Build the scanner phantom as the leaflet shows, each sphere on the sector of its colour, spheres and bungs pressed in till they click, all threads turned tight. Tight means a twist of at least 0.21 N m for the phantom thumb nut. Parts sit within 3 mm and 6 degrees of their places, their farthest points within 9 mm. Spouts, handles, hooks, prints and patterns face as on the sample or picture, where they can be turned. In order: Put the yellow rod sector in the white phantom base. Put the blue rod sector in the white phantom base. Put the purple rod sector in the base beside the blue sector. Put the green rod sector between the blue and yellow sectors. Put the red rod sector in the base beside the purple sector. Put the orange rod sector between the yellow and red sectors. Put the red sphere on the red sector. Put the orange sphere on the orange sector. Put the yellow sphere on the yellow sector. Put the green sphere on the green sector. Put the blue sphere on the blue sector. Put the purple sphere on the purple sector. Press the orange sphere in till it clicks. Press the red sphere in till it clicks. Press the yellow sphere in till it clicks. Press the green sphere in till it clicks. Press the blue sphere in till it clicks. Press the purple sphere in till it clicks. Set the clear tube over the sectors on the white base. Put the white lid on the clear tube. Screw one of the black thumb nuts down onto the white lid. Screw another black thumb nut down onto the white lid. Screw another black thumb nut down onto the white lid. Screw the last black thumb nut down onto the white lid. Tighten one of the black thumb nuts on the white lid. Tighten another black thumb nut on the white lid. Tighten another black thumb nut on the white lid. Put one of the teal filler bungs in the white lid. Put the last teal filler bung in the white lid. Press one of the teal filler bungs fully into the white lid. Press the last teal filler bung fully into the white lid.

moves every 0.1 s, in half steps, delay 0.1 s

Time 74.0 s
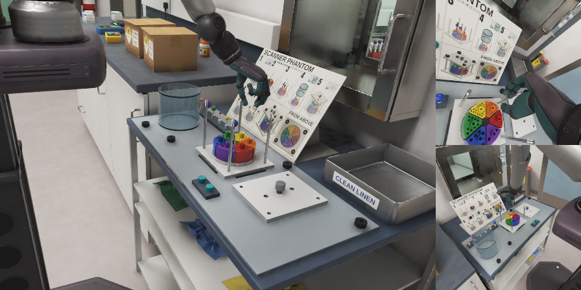C526 R530585503505600500600495503018t515531625i524563625m506563625r490540566l479539559e449462504

R461500617500462500500
R461504617502462500500
R459504618502462500500
R461502617502462500500
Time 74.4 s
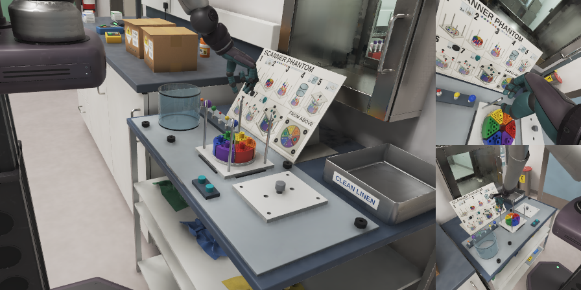C526 R523585524505600501596495527018t515531625i524563625m506563625r490540566l479539559e445462506

R459504618500462500500
R460508615500462500500
R462522607500460500500
R468542595502458500500
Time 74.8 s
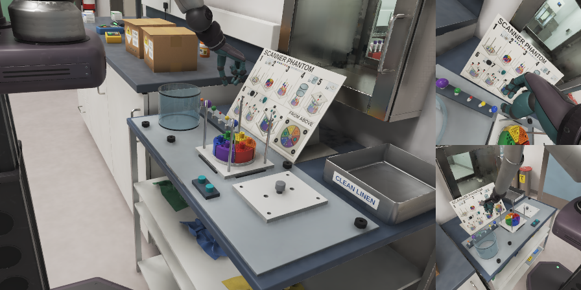C526 R515586546505600502587495549018t515531625i524563625m506563625r490540566l479539559e444464508

R477574563502458500500e556556514
R487600532502460500500e569574515
R495608507502466502500e570580511
R498598498502472502500e565576506
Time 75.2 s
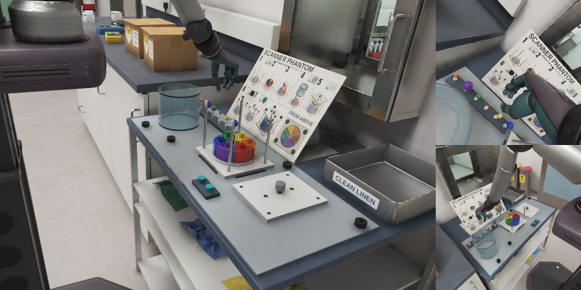C526 R511600557505600503571494570018t515531625i524563625m506563625r490540566l479539559e455475511

R499576496502478500500e549560501
R499552496502484500500e535544500
R499528496e520526500
hold
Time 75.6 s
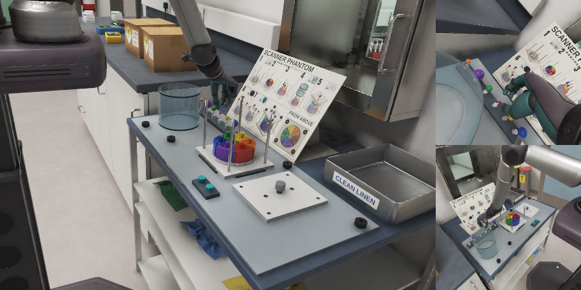C526 R511613557504600505562494578018t515531625i524563625m506563625r490540566l479539559e462484511

R499502496
hold
hold
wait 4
R497514497
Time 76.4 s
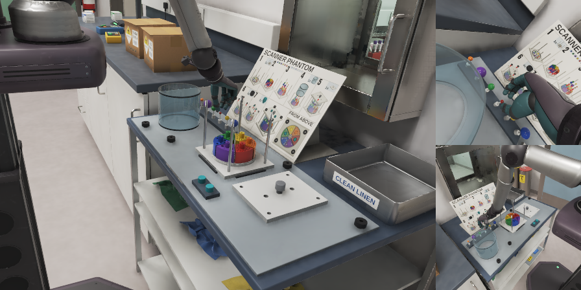C526 R511614557503600505561494579018t515531625i524563625m506563625r490540566l479539559e462485511

R497532497
R497546497
R500550498
R500546498
